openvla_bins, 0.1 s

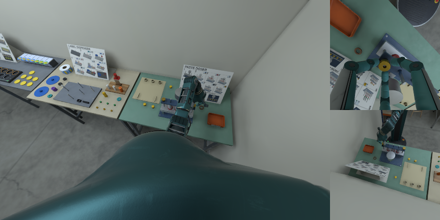R 217 -40 824, 0 49 87, -100 -8 4, 31, tips 0 -25 151, 21 12 151, -20 11 152. Base. Camera 902, 0 -49 -87

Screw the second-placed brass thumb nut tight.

129 128 128 129 108 92 56 128 128 129 128 128 128 126 128 129 128 128 128
